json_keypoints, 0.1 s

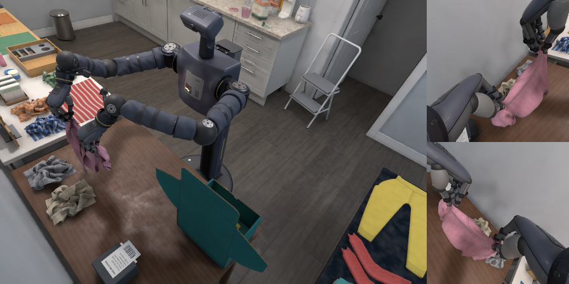R 662 -151 337, -4 13 -99, 93 36 0, 0, tips 15 39 124, 22 51 126, 8 52 126, -13 47 121, -28 49 109. L 656 18 316, -5 -13 -99, -95 32 1, 0, tips 15 -36 125, 22 -49 125, 3 -47 126, -13 -47 121, -28 -49 109. Base. Camera 877 757 1057, -56 -43 -71, -69 72 11
{"right": {"points": [666.9, -165.9, 455.5, 652.2, -154.2, 336.6, 670.9, -147.0, 336.7], "thumb": [14.9, 39.2, 124.1], "index": [22.4, 50.7, 125.8], "middle": [8.4, 51.9, 126.5], "ring": [-12.6, 47.2, 121.4], "little": [-28.0, 49.2, 109.5]}, "left": {"points": [662.5, 34.2, 434.8, 646.8, 21.5, 316.1, 665.8, 15.2, 316.0], "thumb": [14.9, -35.6, 124.8], "index": [21.8, -49.3, 125.4], "middle": [3.5, -47.5, 125.5], "ring": [-12.7, -46.9, 121.2], "little": [-27.8, -48.7, 109.1]}, "base": [0.0, 0.0, 0.000]}

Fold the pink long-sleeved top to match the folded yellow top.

{"right": {"points": [648.3, -167.5, 432.3, 635.4, -155.4, 313.2, 653.9, -147.9, 313.6], "thumb": [21.1, 80.1, 100.0], "index": [18.3, 24.7, 112.5], "middle": [4.6, 37.8, 118.8], "ring": [-12.5, 47.3, 121.1], "little": [-28.0, 49.1, 109.5]}, "left": {"points": [646.0, 35.3, 412.7, 632.6, 22.3, 293.7, 651.5, 15.8, 294.0], "thumb": [21.6, -78.9, 100.1], "index": [17.6, -24.0, 112.3], "middle": [5.4, -35.8, 118.7], "ring": [-12.7, -46.7, 121.2], "little": [-27.9, -48.7, 109.1]}}
